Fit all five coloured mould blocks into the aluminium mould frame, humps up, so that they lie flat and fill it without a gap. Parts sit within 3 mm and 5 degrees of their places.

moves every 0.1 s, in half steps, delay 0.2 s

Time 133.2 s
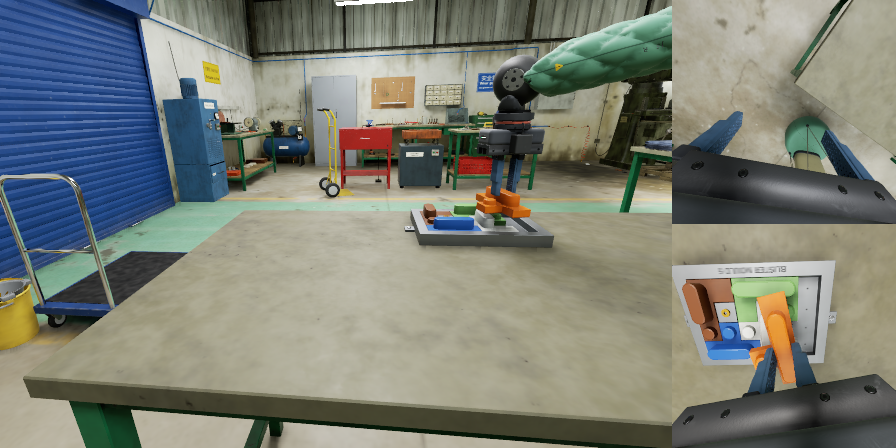C519 R591541420499600500600501501022e679462330 L409507310500600500597500526110e354482200

R516506505500508500500
R503502500
hold
hold
hold
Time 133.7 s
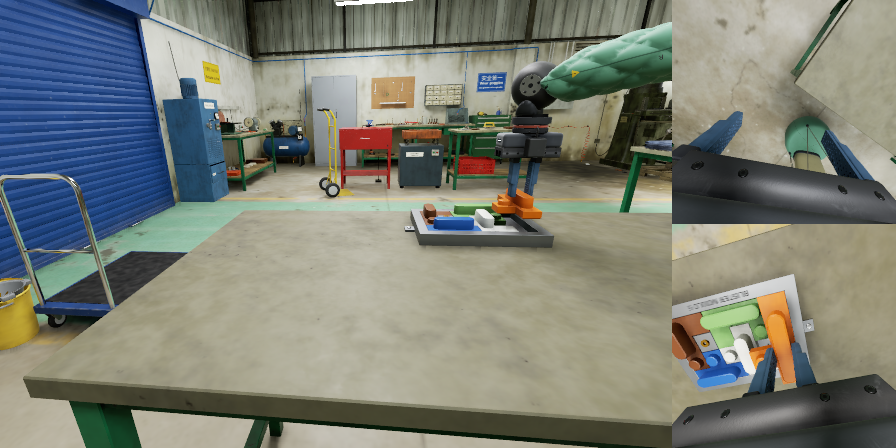C519 R597543422500600500599500489022e681463329 L409507310500600500597500526110e354482200

hold
hold
R500494497
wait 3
R502506499
R502516499
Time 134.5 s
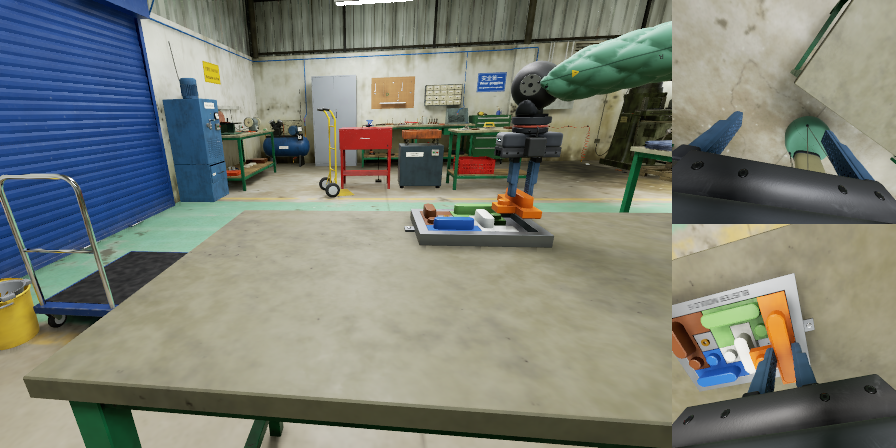C519 R597543422500600500599500489022e681463329 L409507310500600500597500526110e354482200

R502524499
R502524499
R502522499
R502516499
R502514499
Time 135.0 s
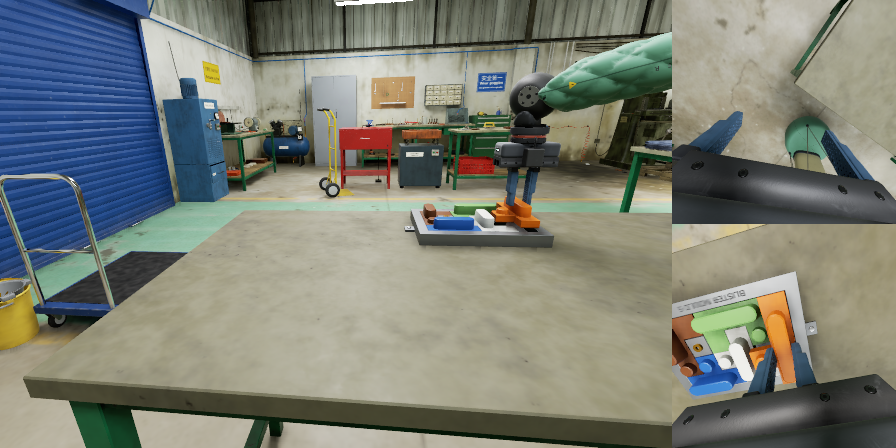C519 R597549422500600500599500489022e681466330 L409507310500600500597500526110e354482200

R500514497e482504513
R500512497
R502508499
hold
hold
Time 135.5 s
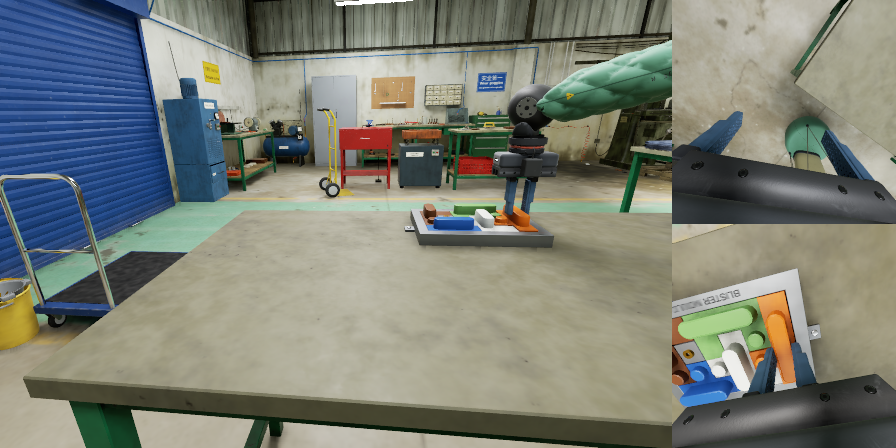C519 R597553422500600500599500489022e680466331 L409507310500600500597500526110e354482200

hold
R500498497500500500510
R500498497500500500505
hold
hold
R502496499
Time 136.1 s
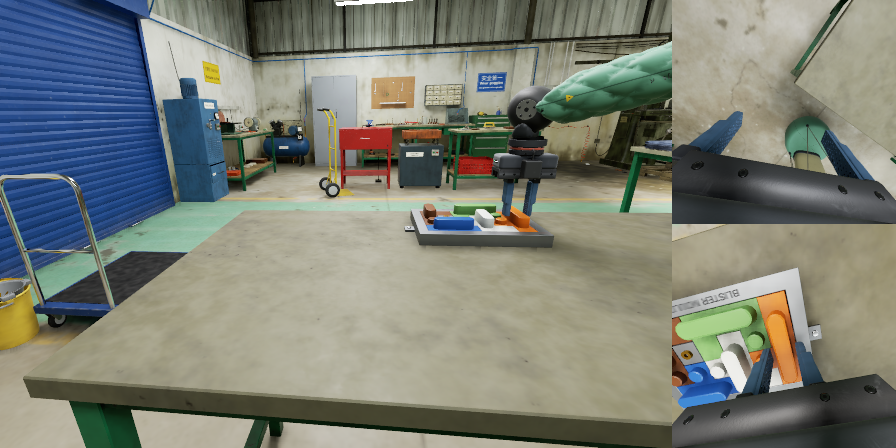C519 R597553422500600500599500489027e680466331 L409507310500600500597500526110e354482200

R502486499
R498470501500500500507
R486448508
R470432517500500500511
R450424530
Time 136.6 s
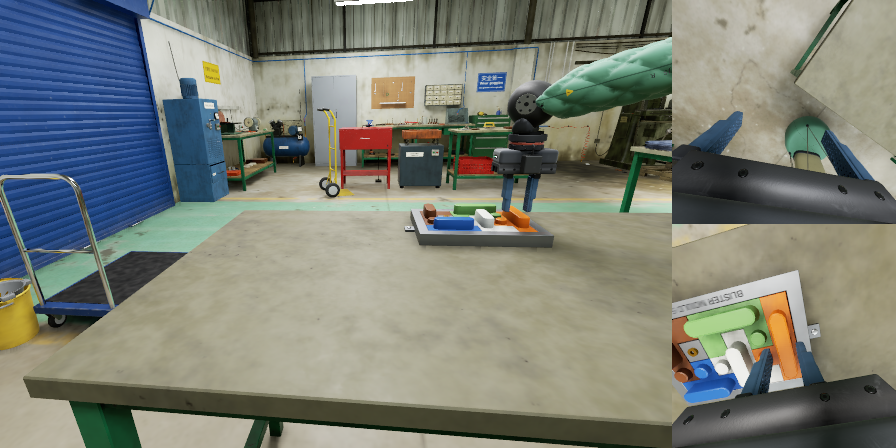C519 R596548423500600500599500489034e679465331 L409507310500600500597500526110e354482200

R437422543500500500511
R431426545e410472540
R436432541502500499505
R453448531
R473470518
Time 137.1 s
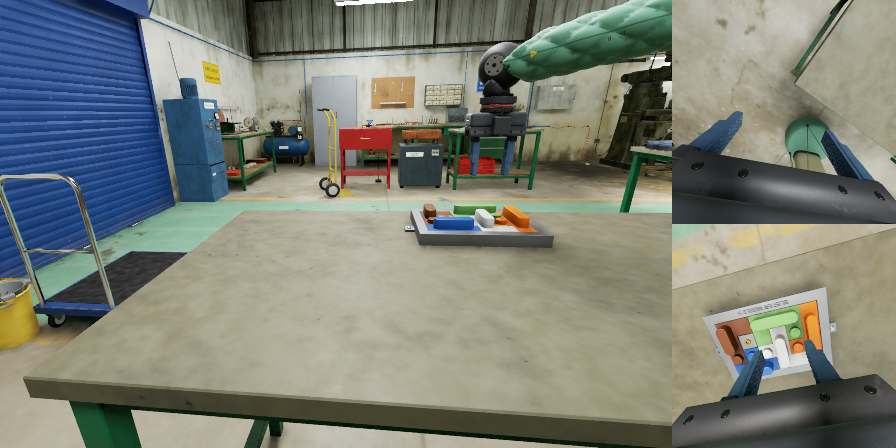C519 R580529434500600500599500489060e663457338 L408507310500600500597500526110e354482200

R490486507
hold
hold
R502498499
hold
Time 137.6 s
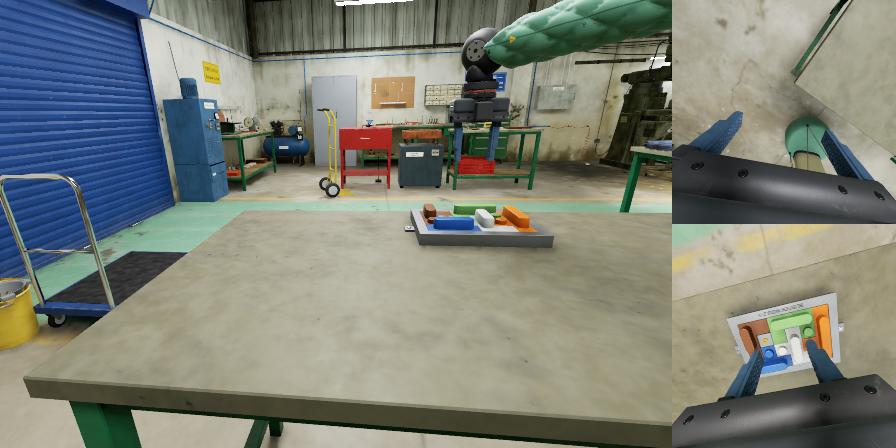C519 R576525436500600500599500489060e658455339 L409507310500600500597500526110e354482200

hold
hold
hold
hold
hold
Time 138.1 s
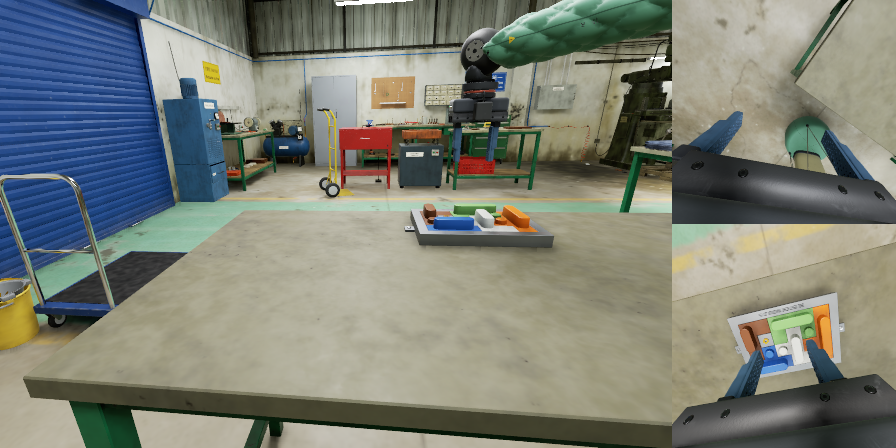C519 R576525437500600500599500489060e658455340 L408507310500600500597500526110e354482200

hold
hold
hold
hold
hold
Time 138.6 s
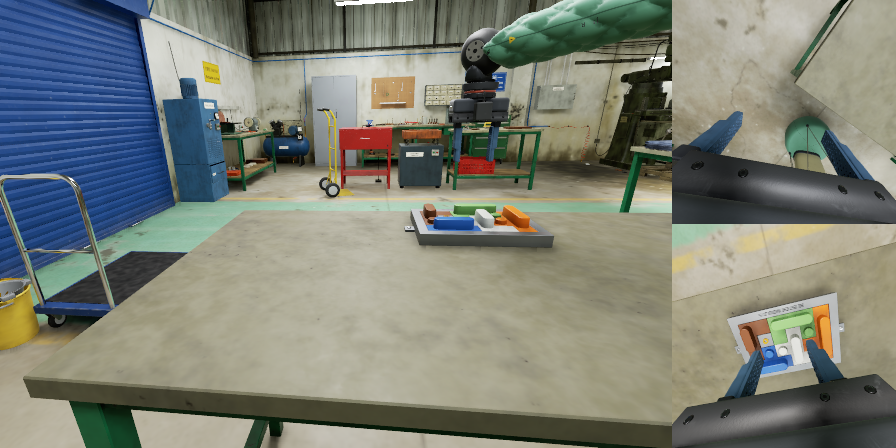C519 R576525437500600500599500489060e658455339 L408507310500600500597500526110e354482200

done
